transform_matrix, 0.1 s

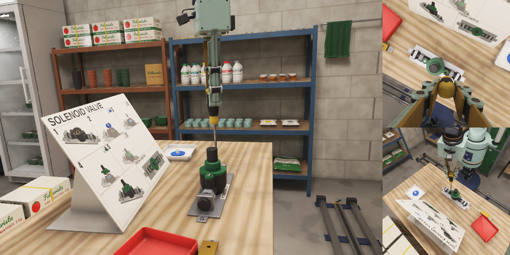R 670 198 264, 0 -1 -100, 36 -93 1, 32. Camera 520 949 362, 27 -93 -23, -96 -27 -6
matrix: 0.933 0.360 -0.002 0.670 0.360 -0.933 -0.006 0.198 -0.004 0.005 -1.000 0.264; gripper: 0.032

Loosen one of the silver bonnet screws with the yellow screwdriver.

matrix: 1.000 0.028 -0.004 0.669 0.028 -1.000 -0.005 0.198 -0.004 0.005 -1.000 0.264; gripper: 0.022
